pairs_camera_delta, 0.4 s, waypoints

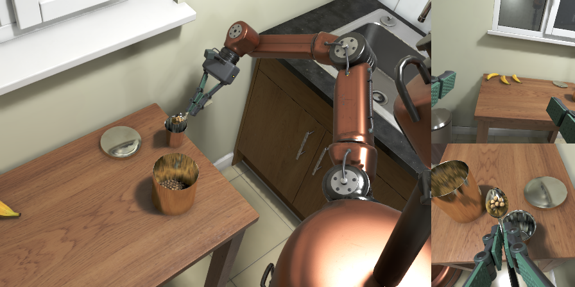R -69 -108 1535, -57 81 14, -75 -58 33, 5. L -268 579 744, -56 -64 52, 80 -28 52, 138. Camera 2034, 13 -62 -77

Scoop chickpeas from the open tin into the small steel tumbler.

R: position x=-1 y=-23 z=+37 rotation rx=+0.6 ry=-0.1 rz=+0.2 grip=-5 | L: position x=+0 y=+0 z=+0
